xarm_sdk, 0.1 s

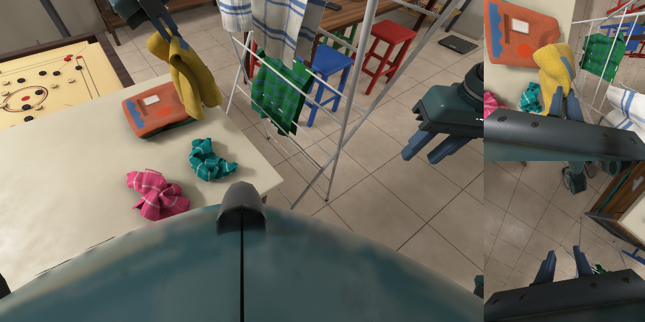R 333 -314 963, 0 0 -100, 17 98 0, 34. L 598 148 1028, 24 -30 -92, 47 -80 38, 8. Base. Head 0 55. Camera 101 0 1273, 57 0 -82, 0 -100 0
right.set_servo_cartesian([332.8, -313.5, 962.6, -180.0, -0.1, 170.0])
right.set_gripper_position(260)
left.set_servo_cartesian([597.7, 147.6, 1028.3, 157.6, -2.8, 31.7])
left.set_gripper_position(61)
base.move(0.0, 0.0, 0.0)
head.move(0.0, 55.1)

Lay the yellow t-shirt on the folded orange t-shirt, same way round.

right.set_servo_cartesian([332.7, -313.5, 962.7, -180.0, -0.1, 170.0])
left.set_servo_cartesian([617.6, 152.0, 1023.1, 155.2, -1.9, 32.3])
left.set_gripper_position(11)
base.move(-0.1, 0.2, 0.0)
